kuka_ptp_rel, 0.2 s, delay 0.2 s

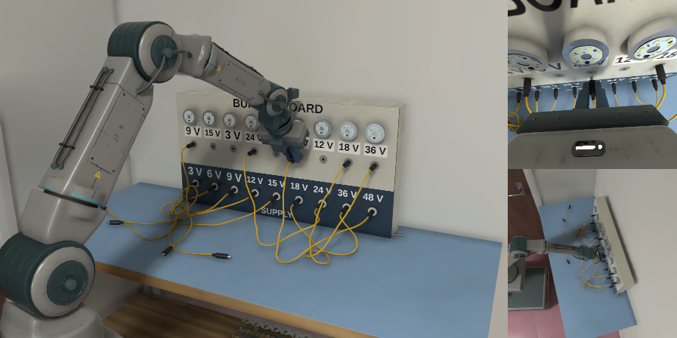R joints -4 31 -2 85 17 26 -23, 757 58 194, 62 14 -77, 21 -98 0, 10. Torso joints 429. Base. Camera -253 -696 545, 72 63 -29, 66 -75 -2

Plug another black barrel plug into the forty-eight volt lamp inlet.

PTP_REL {A1 -0.25, A2 1.00, A3 -0.26, A4 -1.60, A5 -0.18, A6 0.63, A7 0.39}
GRIP(0.2)
